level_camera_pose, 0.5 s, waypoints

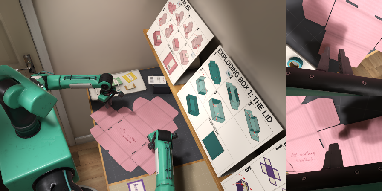R 92 1288 730, -19 94 28, 50 34 -79, 0. L -167 1267 1001, -1 100 1, -54 0 -84, 19. Base. Camera 1335, 3 76 65, 100 -4 0
R523822433481594528550534421000 L458817500499600501446500416019 B500500500

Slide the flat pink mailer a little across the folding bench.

R523822432481594528551534421000 L460822486499600500416499445000
